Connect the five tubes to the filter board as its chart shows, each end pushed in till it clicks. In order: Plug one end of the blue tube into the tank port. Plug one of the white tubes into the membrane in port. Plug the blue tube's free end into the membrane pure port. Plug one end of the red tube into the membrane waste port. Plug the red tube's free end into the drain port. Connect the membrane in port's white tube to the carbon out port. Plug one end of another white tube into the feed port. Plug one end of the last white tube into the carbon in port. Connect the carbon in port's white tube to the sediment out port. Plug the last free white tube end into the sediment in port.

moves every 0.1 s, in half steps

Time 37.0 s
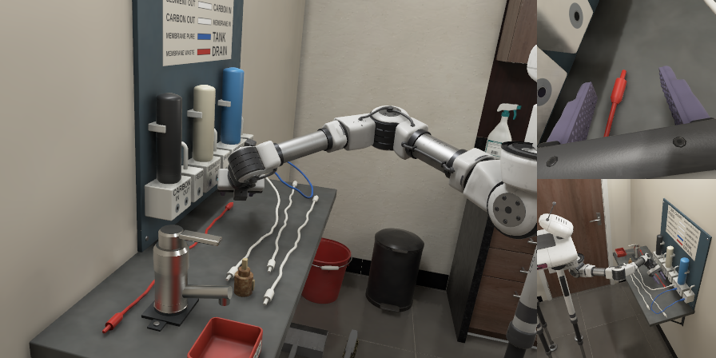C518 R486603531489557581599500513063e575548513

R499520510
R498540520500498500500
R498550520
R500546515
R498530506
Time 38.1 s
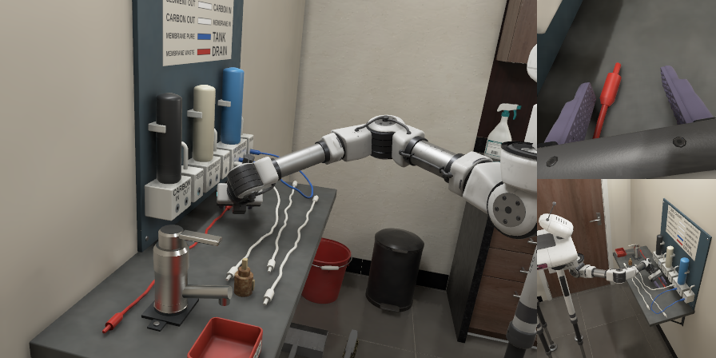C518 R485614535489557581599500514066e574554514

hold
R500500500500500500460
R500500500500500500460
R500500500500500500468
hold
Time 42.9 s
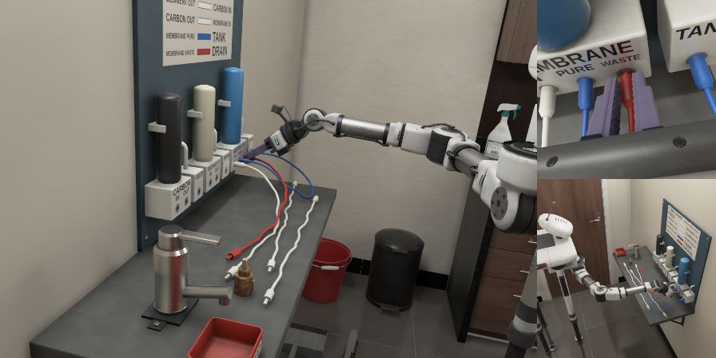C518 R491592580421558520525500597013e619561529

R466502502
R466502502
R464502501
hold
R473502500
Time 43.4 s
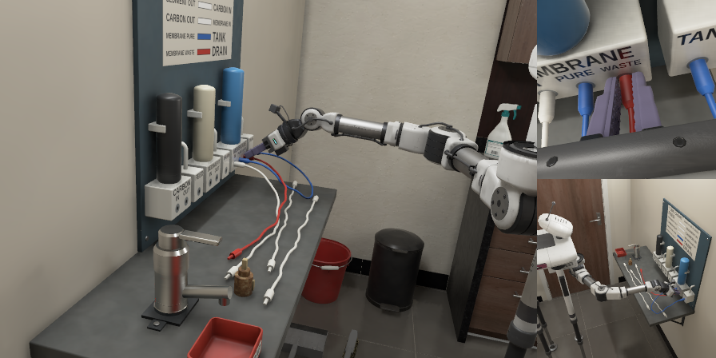C518 R490592580421558521525500597013e617560529

R489502496
R503500497501498504500
R506500495
hold
hold
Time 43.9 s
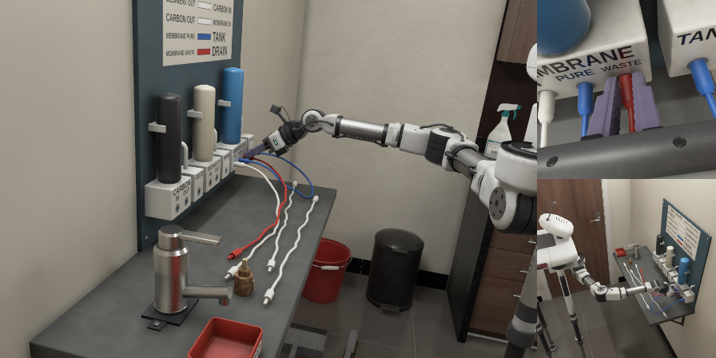C518 R490592580420556521525500597013e618561529

R493502496
R482502496499498502500
R476502497
R470502497
R467504498
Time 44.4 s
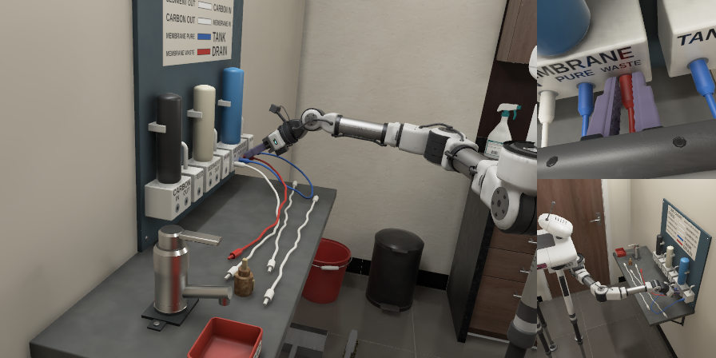C518 R490592580421558520525500597013e617561529

R467504498503498505500
R465504499
R469504499
R486502498
R503502497501500504500
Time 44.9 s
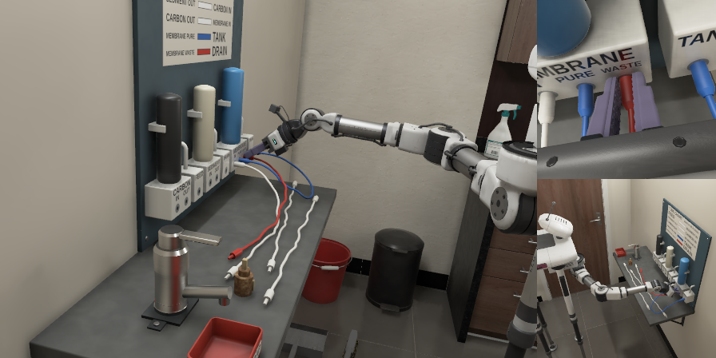C518 R490592580420557521525500597013e617561529

R508502496
hold
hold
R504502495498498499511
hold
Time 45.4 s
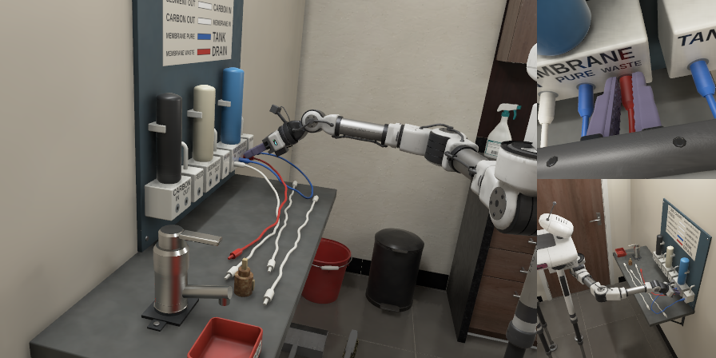C518 R490592580420556521525500597013e618561529

hold
hold
R506500495
hold
R503496499
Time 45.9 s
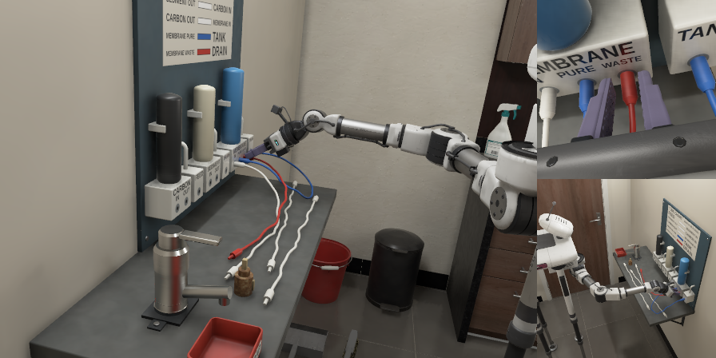C518 R491592580420556520525500597024e619561529

R517470499
R532446506
R538452537
R536484570501502498500
R527516580499502497500
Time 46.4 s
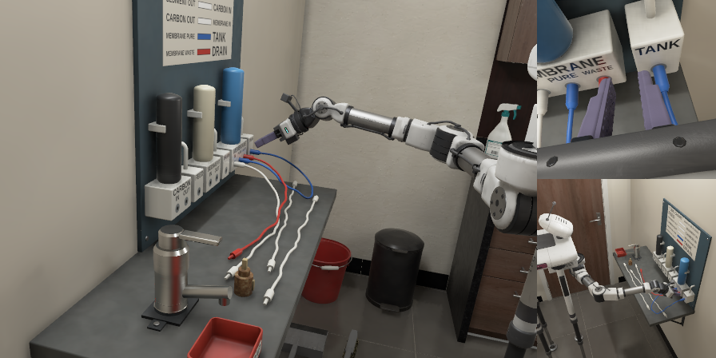C518 R497584587420557521525500597024e621559529

R520530563
R510540535
R504546514
R499532502
R500514500
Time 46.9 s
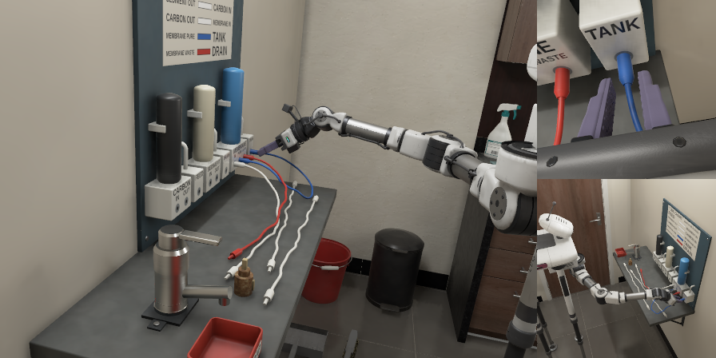C518 R500593595421557521526500597024e618566529

hold
hold
R500500500500502500476
hold
hold
hold
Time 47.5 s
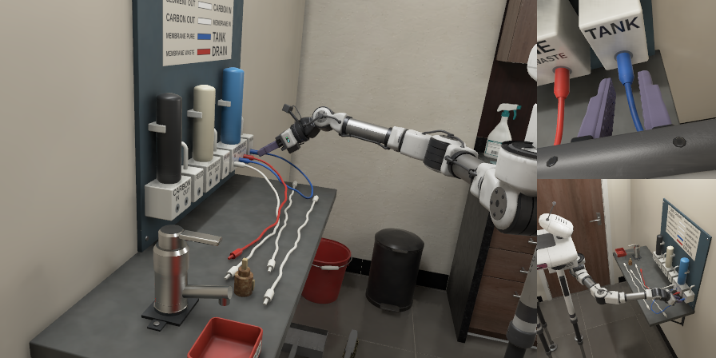C518 R500593595421557522526500596024e618566529

hold
hold
hold
hold
hold
R489502501
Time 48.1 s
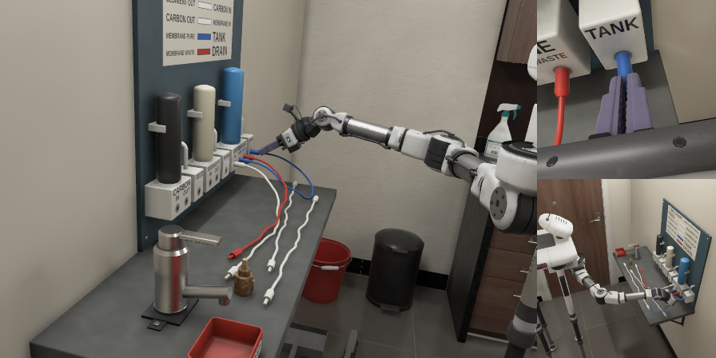C518 R500592595421557522527500596004e619565529

R481502500
R473502500501498503500
R467502498
R465504499
hold
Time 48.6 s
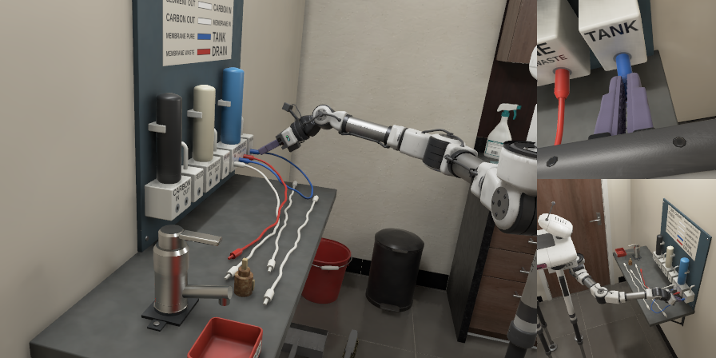C518 R500592596421558521526500597004e617565529

R464508501
hold
R463510499
R463510497
R463508497
R466506500
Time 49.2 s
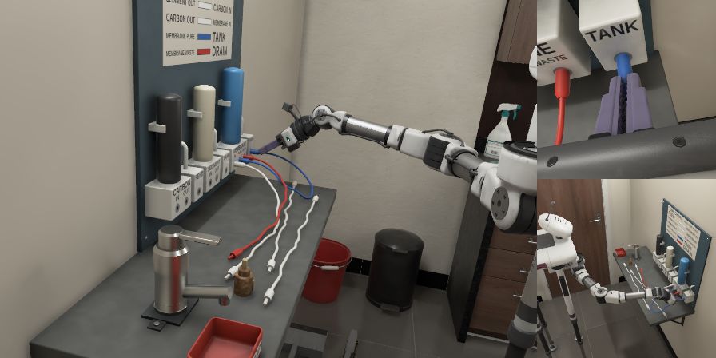C518 R500592596421558522526500596004e617565529

R482506498
R498504499501500503500
R501504498
hold
hold
hold
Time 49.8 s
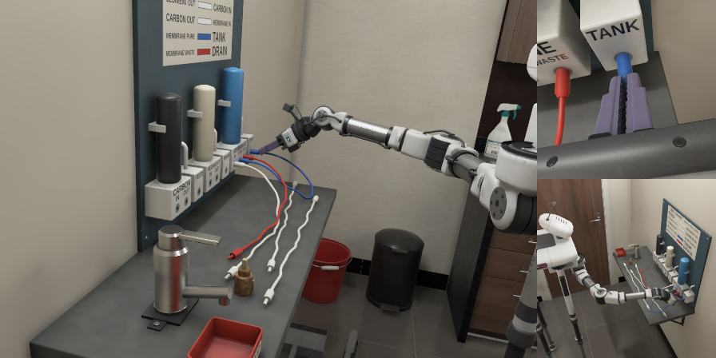C518 R500592595421557522526499596004e619565529

R499504497498500499521
hold
hold
hold
hold
R500500500
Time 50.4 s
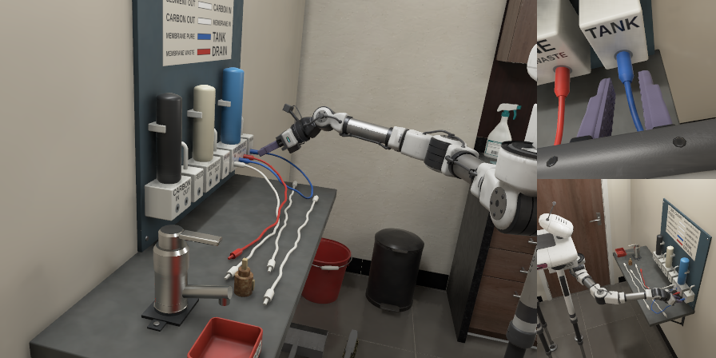C518 R500593595421557522526500596025e619566529

R513488494500496500500
R538468481500492500500
R551454458500486500500
R544454428502480501500
R520468404500472500500
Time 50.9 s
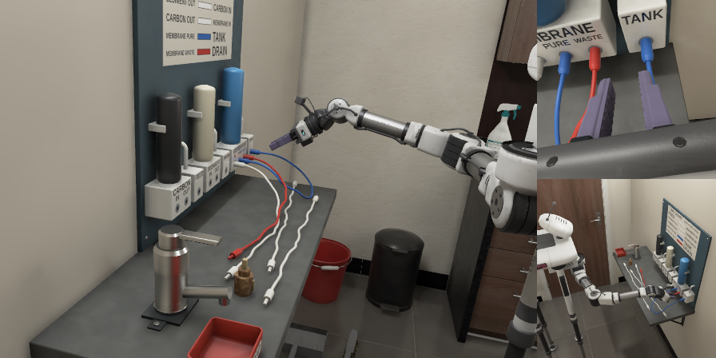C518 R509584585419557513516500599025e630563528

R497484390501468498500
R480494385500468500500
R475500381500468500500
R476500383500468500500
R476498383500468500500
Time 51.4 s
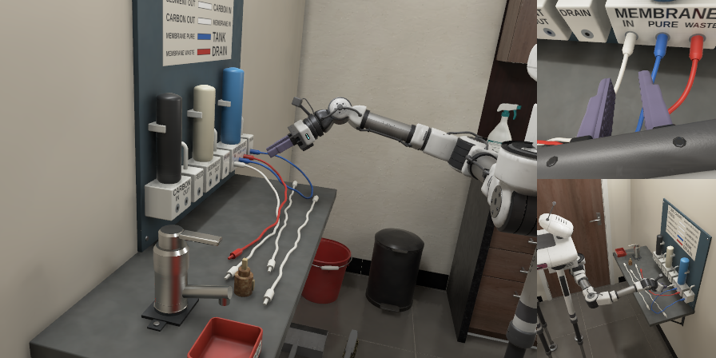C518 R505583559418557493491500600025e635565528

R476498383500468500500
R476500383500468500500
R478500384500468500500e482504503
R480498385500468500500
R480498385500468500500
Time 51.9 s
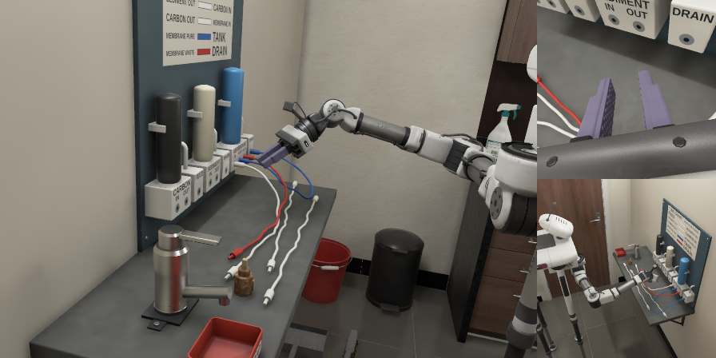C518 R500583526424557469462499592025e632567528

R478498384498468499500
R480500385500468500500
R480498386500468500500
R480500385500468500500
R480500386500468500500
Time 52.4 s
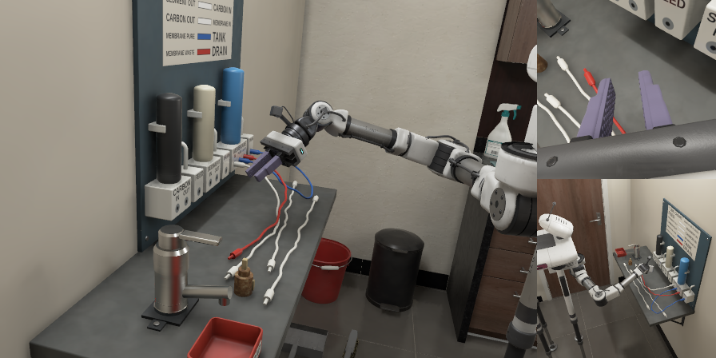C518 R495583496436558449438500578025e622569529

R481512389500468500500
R483530396500466500500
R485556409498468499500
R489578429500472500500
R492584451500478500500
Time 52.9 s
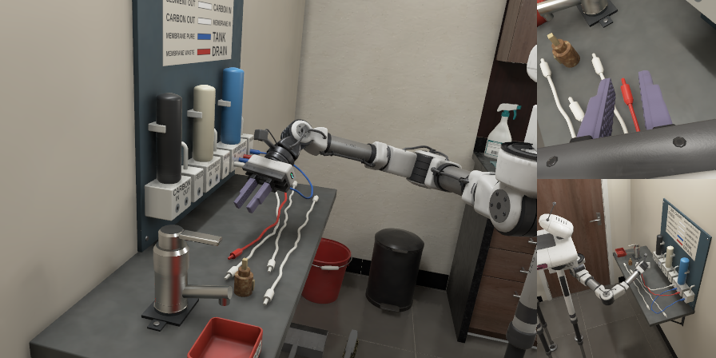C518 R492595473452558434419500559025e608576527

R497574470500484500500
R499550483500490500500
R500524494
hold
hold
hold
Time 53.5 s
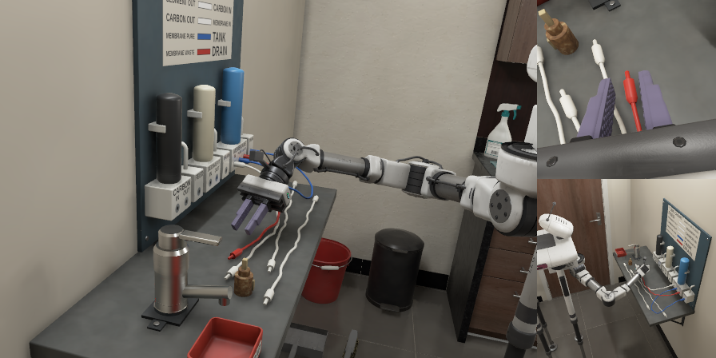C518 R491603470456558431416500554025e605583526

R493524489500498500495
R488546479500496500500
R488560477500496500500
R494554487
R499538496
